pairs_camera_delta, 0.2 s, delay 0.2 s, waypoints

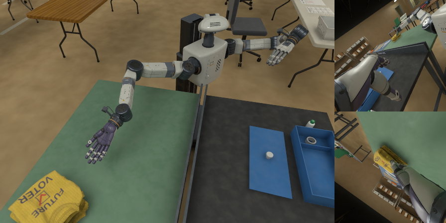R -344 134 936, -49 20 -85, -25 90 36, 28, tips 55 104 74, 26 141 100, 4 153 102, -18 145 97, -40 123 85. L 629 -292 1293, -29 83 48, 72 -15 68, 96, tips 15 12 123, 21 -105 124, 4 -106 125, -13 -107 122, -27 -101 104. Camera 1769, 0 -70 -71

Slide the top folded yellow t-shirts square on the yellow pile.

R: position x=+29 y=-23 z=-22 rotation rx=+0.5 ry=+0.0 rz=-0.1 grip=+1 thumb thumb_x=+0 thumb_y=+0 thumb_z=+0 index index_x=+1 index_y=+4 index_z=-5 middle middle_x=+0 middle_y=+0 middle_z=+0 ring ring_x=+0 ring_y=+0 ring_z=+0 little little_x=+0 little_y=+1 little_z=-2 | L: position x=+1 y=+0 z=+0 rotation rx=+0.0 ry=-0.7 rz=-0.6 thumb thumb_x=+0 thumb_y=+0 thumb_z=+0 index index_x=+0 index_y=+0 index_z=+0 middle middle_x=+0 middle_y=+0 middle_z=+0 ring ring_x=+0 ring_y=+0 ring_z=+0 little little_x=-1 little_y=-3 little_z=-1
